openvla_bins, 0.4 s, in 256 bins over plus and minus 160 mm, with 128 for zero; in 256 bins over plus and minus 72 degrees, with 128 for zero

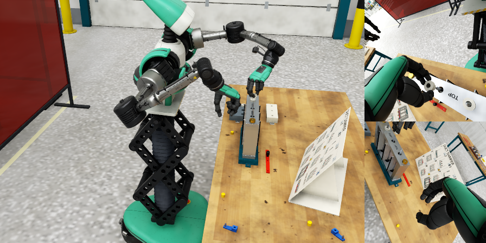R 162 -34 1420, -2 88 48, 91 -19 37, 29, tips 16 25 124, 24 69 125, 7 69 125, -10 40 66, -21 39 59. L 330 -127 1735, 0 88 48, 76 -31 57, 19, tips 15 -26 124, 24 -61 125, 6 -59 125, -10 -42 56, -22 -42 51. Base. Camera 1012, 0 -87 -49

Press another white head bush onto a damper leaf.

128 128 128 128 128 128 78 128 128 128 128 128 128 128 128 128 128 128 128 128 128 128 127 133 131 128 128 128 10 128 128 128 128 128 128 128 128 128 128 128 128 128 128 128 128 128 128
